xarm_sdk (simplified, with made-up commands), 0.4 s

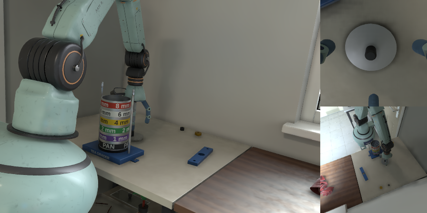R 415 47 817, 1 0 -100, 84 54 0, 116, tips 0 -66 147, 57 33 147, -57 33 147. Base. Camera -576 -576 1168, 87 44 -23, 47 -88 10
arm.set_servo_cartesian([415.3, 46.6, 817.0, 179.7, 0.3, 122.6])
arm.set_gripper_position(697)
arm.move_thumb(0.0, -66.2, 146.7)
arm.move_index(57.4, 33.2, 146.7)
arm.move_middle(-57.3, 33.1, 146.8)
base.move(0.0, 0.0, 0.0)

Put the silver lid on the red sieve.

arm.set_servo_cartesian([409.1, 43.3, 795.9, 179.7, 0.3, 122.7])
arm.set_gripper_position(536)
arm.move_thumb(0.0, -52.2, 146.7)
arm.move_index(45.4, 26.1, 146.8)
arm.move_middle(-45.4, 26.0, 146.8)
base.move(-0.1, 0.0, 0.0)
